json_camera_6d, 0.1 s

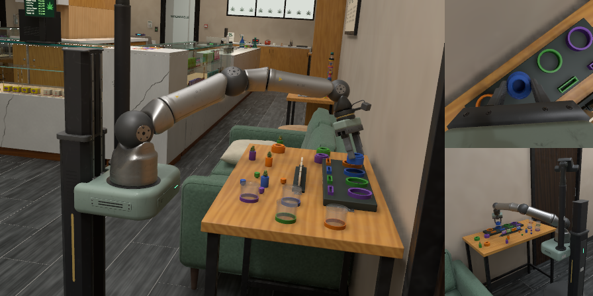R 452 21 1608, 25 97 -5, -68 14 -72, 51. Base. Camera 488, 6 -97 -25
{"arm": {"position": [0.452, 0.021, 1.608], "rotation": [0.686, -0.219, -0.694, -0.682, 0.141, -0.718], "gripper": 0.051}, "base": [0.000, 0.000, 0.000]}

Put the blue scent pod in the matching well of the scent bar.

{"arm": {"position": [0.453, 0.035, 1.612], "rotation": [0.686, -0.219, -0.693, -0.680, 0.144, -0.719], "gripper": 0.043}, "base": [0.000, 0.000, 0.000]}
